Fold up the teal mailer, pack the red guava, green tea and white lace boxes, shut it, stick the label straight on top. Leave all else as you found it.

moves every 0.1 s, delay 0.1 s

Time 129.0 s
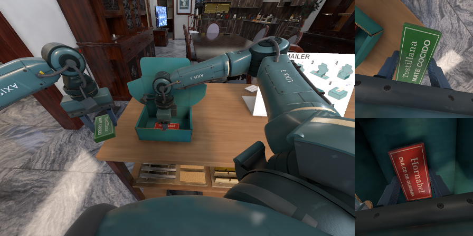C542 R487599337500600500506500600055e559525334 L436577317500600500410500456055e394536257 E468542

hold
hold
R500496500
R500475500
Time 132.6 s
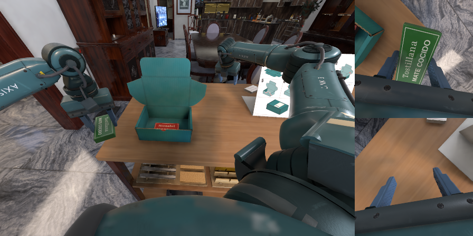C542 R576578413540585534573493432074e584528325 L436577317500600500410500456055e394536256 E468542

R563511525520509481500e501521503
R563511525520509481500e494521506
R557509523518508483500e485519511
R536505514512505489500
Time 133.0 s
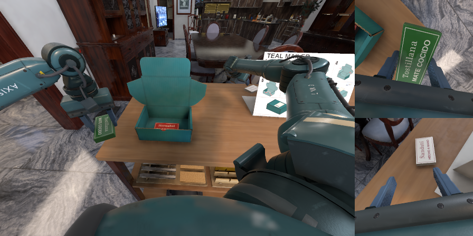C542 R603583424565560547560497420074e584536327 L436577317500600500410500456055e394536256 E468542

R513501505
hold
hold
R511507500501501498460
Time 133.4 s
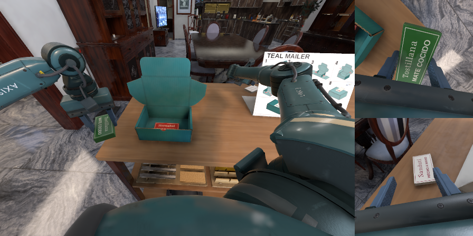C542 R612585427573548549556500417074e581539328 L436576317500600500410500456055e394536257 E468542

R522513499502502496460
R523519499502503496460
R517521499502502497460
R509519499501501498464
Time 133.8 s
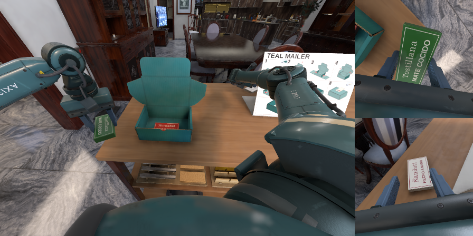C542 R618589427576544548554500416056e579542329 L436576317500600500410500456055e394536257 E468542

R504516499
R500509500
hold
hold
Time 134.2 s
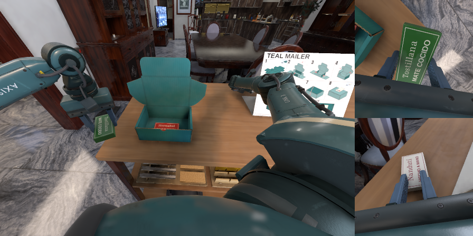C542 R621596427577542548553500415020e577547330 L436577317500600500410500456055e394536257 E468542

hold
R495504500499499501500
R489506501498498502500
R480507501497497504500
R473507502496496506500
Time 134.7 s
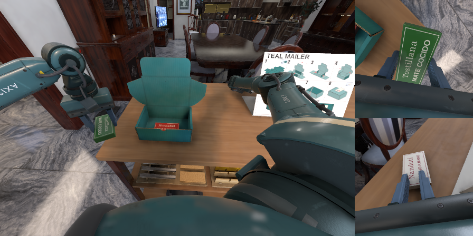C542 R619596427576543549554500416020e577546330 L436577317500600500410500456055e394536257 E468542

R468507502494496508500
R465501501494496509500
R462499500493495510500
R463500499492495510500
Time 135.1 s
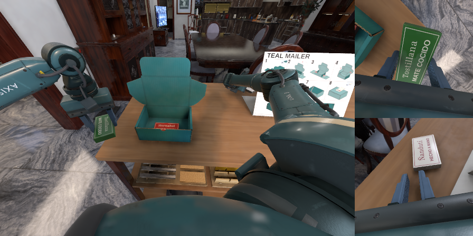C542 R606598428569553550558500419020e577543330 L436577317500600500410500456055e394536257 E468542

R465501496491496511500
R465501491490496512500
R467501484490497512500
R468501479489497513500e510489494
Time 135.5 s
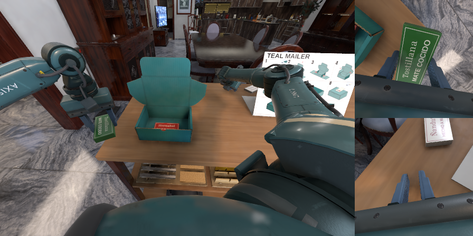C542 R591598426556569546564500423020e578540330 L436577317500600500410500456055e394536257 E468542

R468501476489498513500
R470501475489499512500
R470502475489499512500
R471502476489500511500
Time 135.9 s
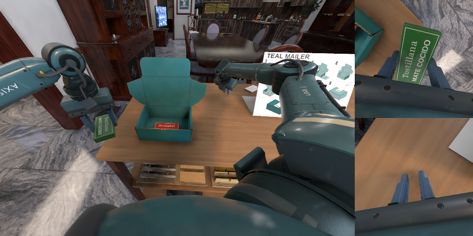C542 R578598417540584536567500425020e582537328 L436577317500600500410500456055e394536257 E468542

R472502475490500511500
R472501474491500510500
R474501472491501510500
R476501473491501509500
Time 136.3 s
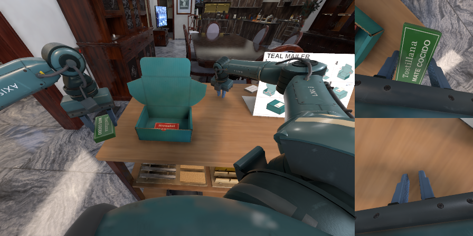C542 R566598406526593524567500426020e585536326 L436577317500600500410500456055e394536257 E468542

R485501483494500506500
R495500494
hold
hold
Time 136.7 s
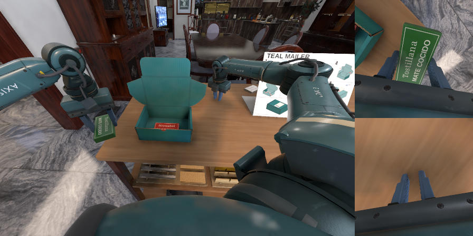C542 R559599399518597516567500426020e586536325 L436577317500600500410500456055e394536257 E468542

R516486513505501494540
R533474526511501488540
R544478534514501484540e498492500
R550490538516502482540
